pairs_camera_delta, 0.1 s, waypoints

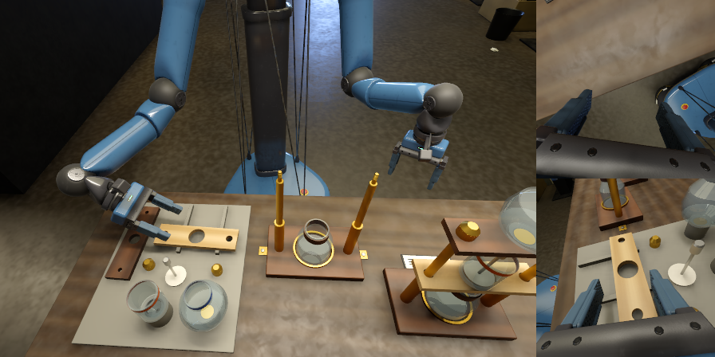R -242 109 694, 83 47 31, -16 73 -67, 69. L 393 -7 767, 4 74 67, -80 -38 46, 94. Base. Camera 648, -2 -68 -74

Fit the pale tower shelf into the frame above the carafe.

R: position x=-26 y=+5 z=+2 rotation rx=+0.4 ry=-2.8 rz=-1.5 | L: position x=+0 y=+0 z=+0 | base forward=+0 left=+0 turn_left=+0.0
